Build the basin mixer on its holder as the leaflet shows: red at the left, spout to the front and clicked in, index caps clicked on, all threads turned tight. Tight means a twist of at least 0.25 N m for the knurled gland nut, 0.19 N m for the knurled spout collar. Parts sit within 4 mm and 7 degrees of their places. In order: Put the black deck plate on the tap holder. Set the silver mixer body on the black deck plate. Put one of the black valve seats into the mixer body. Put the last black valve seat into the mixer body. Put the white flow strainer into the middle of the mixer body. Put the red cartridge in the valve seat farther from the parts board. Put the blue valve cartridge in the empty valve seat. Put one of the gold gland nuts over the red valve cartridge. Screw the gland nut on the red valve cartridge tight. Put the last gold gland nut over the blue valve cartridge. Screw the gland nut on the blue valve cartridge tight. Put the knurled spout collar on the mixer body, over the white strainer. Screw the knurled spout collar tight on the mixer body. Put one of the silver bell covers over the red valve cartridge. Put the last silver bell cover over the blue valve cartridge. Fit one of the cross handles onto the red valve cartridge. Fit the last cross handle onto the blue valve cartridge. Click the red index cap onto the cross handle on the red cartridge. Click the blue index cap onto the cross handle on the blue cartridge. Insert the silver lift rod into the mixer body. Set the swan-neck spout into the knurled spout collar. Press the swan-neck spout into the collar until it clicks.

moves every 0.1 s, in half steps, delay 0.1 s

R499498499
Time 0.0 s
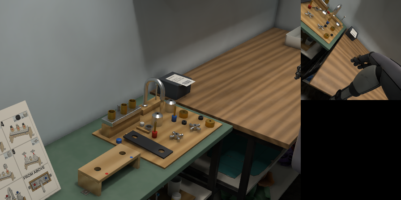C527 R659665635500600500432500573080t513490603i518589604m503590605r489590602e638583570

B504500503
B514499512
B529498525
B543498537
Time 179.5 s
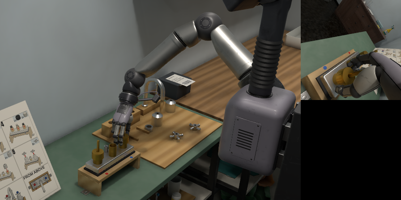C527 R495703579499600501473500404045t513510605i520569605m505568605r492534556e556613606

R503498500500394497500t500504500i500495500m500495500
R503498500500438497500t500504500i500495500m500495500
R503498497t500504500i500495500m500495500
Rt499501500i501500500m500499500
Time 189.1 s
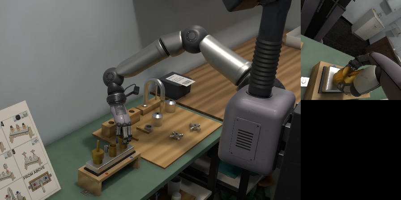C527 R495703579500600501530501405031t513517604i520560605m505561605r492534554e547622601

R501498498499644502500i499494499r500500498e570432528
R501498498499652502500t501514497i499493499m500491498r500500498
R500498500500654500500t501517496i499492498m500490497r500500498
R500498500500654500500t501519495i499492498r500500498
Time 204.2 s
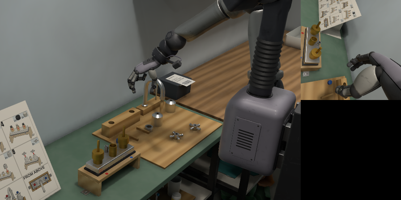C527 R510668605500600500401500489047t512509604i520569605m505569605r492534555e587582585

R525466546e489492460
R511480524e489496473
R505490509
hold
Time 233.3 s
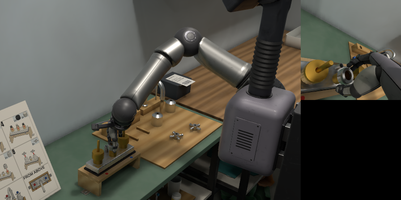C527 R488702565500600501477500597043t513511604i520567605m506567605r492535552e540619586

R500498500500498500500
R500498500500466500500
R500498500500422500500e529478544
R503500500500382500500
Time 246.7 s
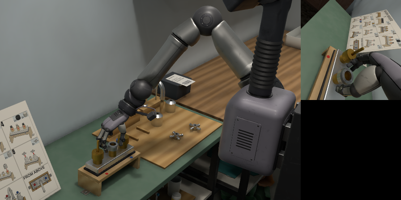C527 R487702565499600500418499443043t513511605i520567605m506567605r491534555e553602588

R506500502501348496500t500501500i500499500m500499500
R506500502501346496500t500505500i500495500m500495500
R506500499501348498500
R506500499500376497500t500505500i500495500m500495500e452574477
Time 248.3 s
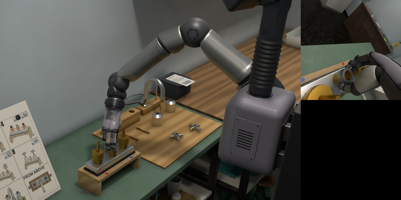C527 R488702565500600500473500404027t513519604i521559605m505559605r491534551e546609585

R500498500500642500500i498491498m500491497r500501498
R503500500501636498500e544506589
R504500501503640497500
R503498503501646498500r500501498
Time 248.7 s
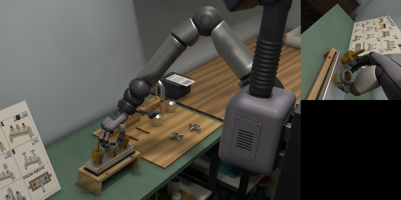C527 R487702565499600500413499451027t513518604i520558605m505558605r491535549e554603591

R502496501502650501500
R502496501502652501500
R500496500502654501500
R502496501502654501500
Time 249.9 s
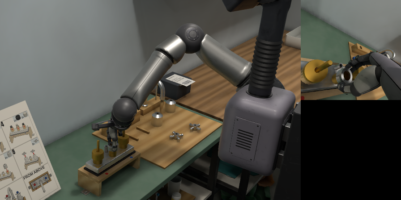C527 R488702565500600500477500597033t513516605i521562606m506562606r491536547e541614581

Rt500496500r500498505
R500500500r500498505
Rr500499504
Rr500500503
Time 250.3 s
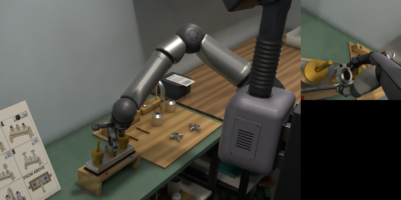C527 R488702565500600501477500597044t513511605i520567606m506568606r491534552e541614581

hold
R501500498500486500500
R500500500500446500500
R500498500500402500500
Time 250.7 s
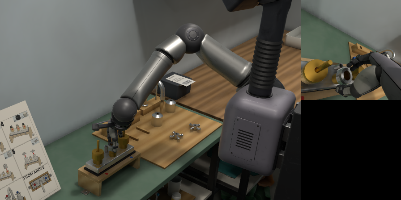C527 R488702565500600501476500597044t513511605i520568606m506568606r491534555e541614581

R500498500498368499500
R503498497498354499500
R504498495498348499500
R504498495500348500500
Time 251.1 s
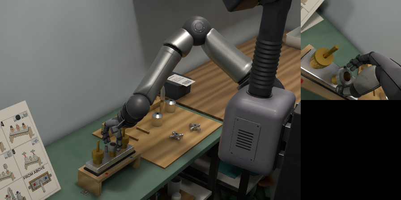C527 R487702566500600500426500568044t513511605i520568606m506568606r491534555e547610590

R504500498500348500500
R507502498498354499500e533476516
R501500498499372502500
R497494497497392503500e483448391
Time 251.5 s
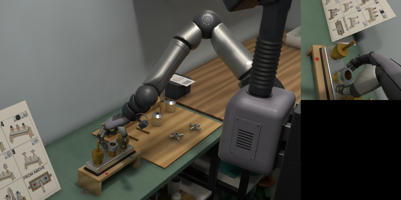C527 R488703565502600501400502493044t513511605i520568606m506568606r491534555e555608600

R493490499498408506500
R496492499499402502500e466494418
R502496501498384499500e458522451
R504498501500366497500t500505500i500495500m500494500
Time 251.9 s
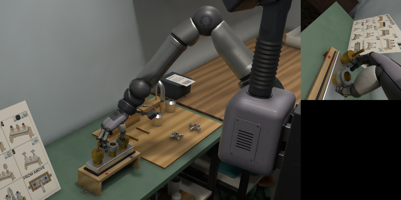C527 R487702565499600500420500440044t513511605i520568606m506568606r491534555e552602586

R506500499500354497500
R506500499500374497500t500505500i500495500
R504500501501416498500t500505500i500494500m500494500
Rt500504500i500494500m500494500
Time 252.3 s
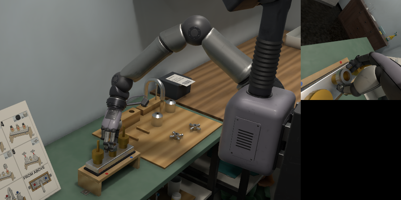C527 R487702565499600500480500402035t513515605i520563606m506562606r491534555e544609582

Rt500505500i500494500m500494500
Rt500503499i500497499m500497499
Rt500511497i499494498m499495497r500500499
R503500500500520500500t501519495i499491497m499491496r500500497e507488495
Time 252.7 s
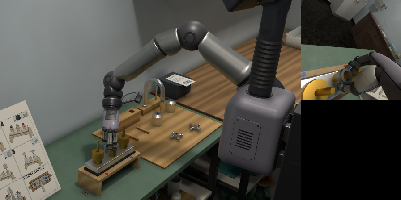C527 R487702565500600500498500400030t513517605i520559606m506559606r491534555e542612582

R503498500500552500500t501520494i499490497m500490496
R501498498500586500500t501520495i499489498
R501498498500606500500i499490498r500500498
R503498500500594500500t503519495m499489497r501500498e534456502
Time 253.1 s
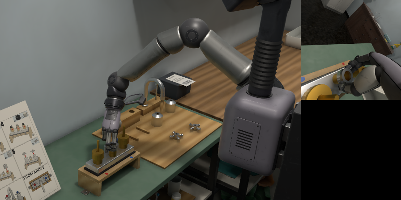C527 R488702565500600500478500402027t512519604i520558605m506559605r491534552e545609582

R503498500500564500500t503520495r501500498
Rt504520495r500501498
hold
hold
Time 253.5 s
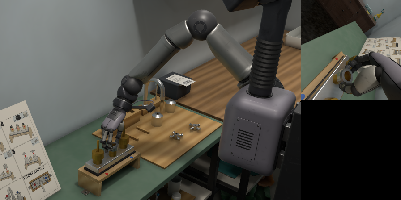C527 R488702565500600500440500420027t510519604i521558605m505559606r492534550e549604583

Rt507519495m500489496r500501498
hold
R500498500500518500500
R500498500500552500500
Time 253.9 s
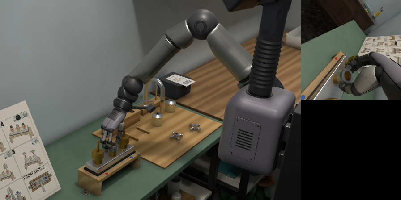C527 R488702565500600500439500421027t511519604i521558605m505559606r491535548e549603583

R498498499500582500500
R501500498500598500500
R503500500501594498500t508520494i497490497r500501499e539530614
R503498500501568498500
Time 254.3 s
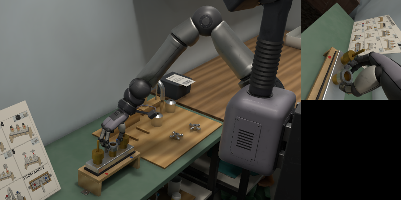C527 R487702565499600500413499450026t508519604i521557605m505558605r492536547e553602587

Rt513520494
R500496503
hold
R501498498500504500500t514519495i497489497
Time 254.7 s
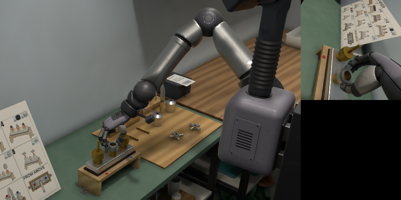C527 R488702565500600500404500470026t508520604i521558605m506559605r491536546e556606599

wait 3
Rt510514497i498492498m499492497
Rt503504500i500498500m500498500
Rt500499500i500501500m500501500
Rt500498500i500502500m500502500
Rt501497500i500503500m500503500
Rt501496500i500504500m500504500
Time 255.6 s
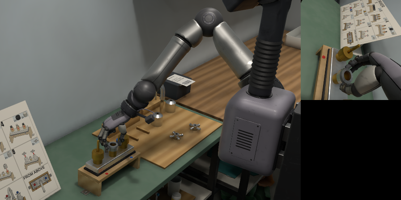C527 R488702565500600500404500472030t508518604i520560606m506561606r491536546e556606600

Rt503493500i500507499m500507499r500499504
Ri500506500m500505500
Rt503497501i500503500m500503500r500499504
Rr500499505
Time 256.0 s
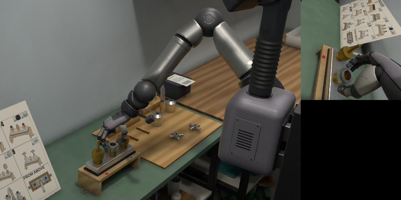C527 R488702565500600500404500472042t510512604i520567605m506567605r492536549e556606600

R501494498t502500500
R501478498r500499504
R501458498500498500500
R504432501e516404343
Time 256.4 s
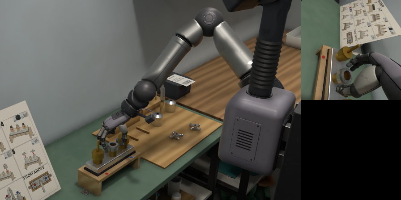C527 R488701565500600500404500472044t512511604i520567605m506568605r492534554e557606599

R507412508
R519404531
R535408559
R552424588e563458461
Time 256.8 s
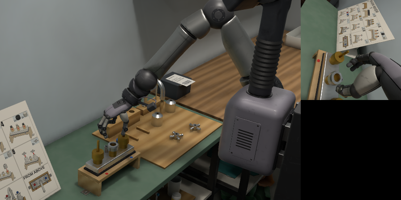C527 R488690566500600500404500471044t513511604i520567605m506568605r492534555e560591575

R563442607e561466501
R571454613e558474521
R571460613e553478530
R573462613e547482528
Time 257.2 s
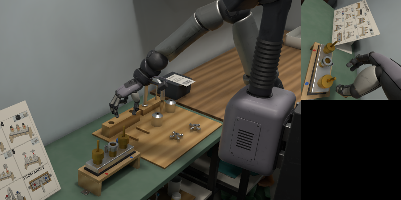C527 R497679581500600500404500471044t513511604i520567605m506568605r492534555e570585572

R572464615e539488521
R572464615e535490523
R571462616e534494528
R572462615e533496532
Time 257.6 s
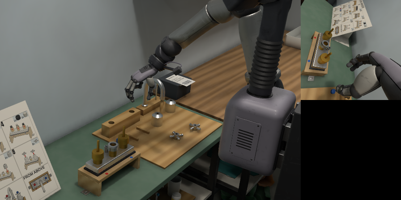C527 R508674599500600500404500471044t513511604i520567605m506568605r492534555e577583576

R572462615e531500538
R569464612e528502538
R567464608e524504540
R557470592501502498500
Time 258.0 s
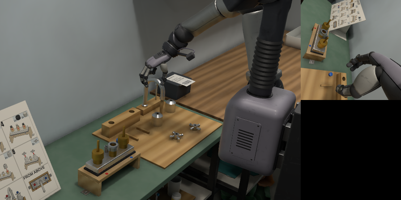C527 R519668617500600500404500471044t513511604i520567605m506568605r492534555e582583582

R545476572
R529484547
hold
hold
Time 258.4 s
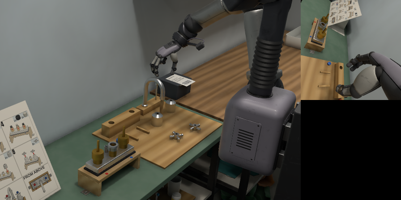C527 R527664631500600500404500472044t513511604i520567605m506568605r492534555e585583587

hold
hold
hold
R499500494498498499500
R498506486494496498500
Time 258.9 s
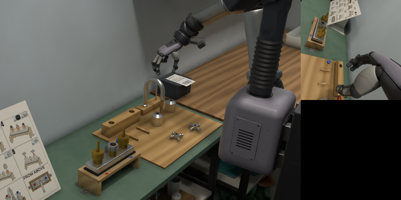C527 R528663632500600500404500472044t513511604i520567605m506568605r492534555e585583587

R495516468486494492500e497506513
R494530447478488485500e498510524
R495540424469484478500e498514534
R497546405463478470500e495520545
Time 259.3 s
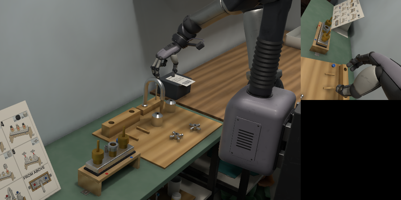C527 R528666627505600493405503468044t513511604i520567605m506568605r492534555e585584589

R503546387457474461500e496526553
R513542379455470454500e495534560
R522534377459468446500e497540567
R530526383464466443500e499548574
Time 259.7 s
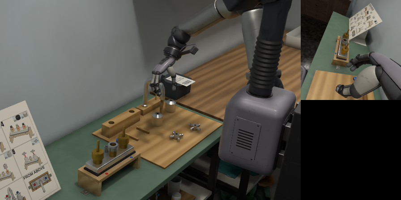C527 R529673609528592473413513453044t513511604i520567605m506568605r492534555e584588596

R536516398475464442500e504556581
R533510424487466449500e511566586
R525506453503470461500e520576590
R511504486517480475500e531588592
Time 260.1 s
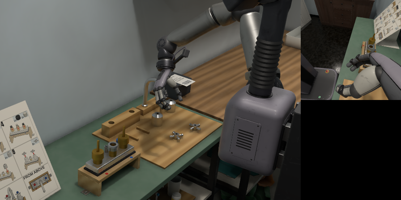C527 R536676594559575470430530435044t513511604i520567605m506568605r492534555e584596608

R496500517529492490500e541596589
R482496547539510503500e552602583
R470490576544528515500e562606573
R463486606548548526500e575608563
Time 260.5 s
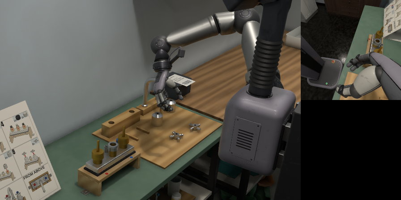C527 R535676597565574484435543437044t513511604i520567605m506568605r492534555e590610622

R464482638548566536500e585608551
R474478666545582544500e598606538
R493474690542592547500e605602523
R521468704540598545500e606590508
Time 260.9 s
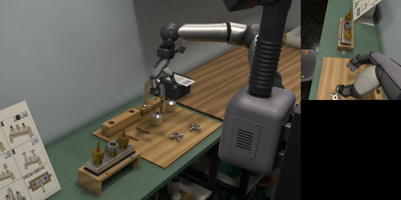C527 R529674618544588484412540475044t513511604i520567605m506568605r492534555e602626631

R548466708539598541500e605584497
R573464700536596534500e597570488
R592464685533590529500
R603464662530582524500
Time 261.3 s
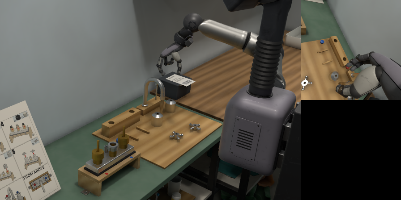C527 R535670650516598487407519530044t513511604i520567605m506568605r492534555e618640632

R601468636526572519500
R591472604522558515500
R572480573515544510500
R548484546511528506500
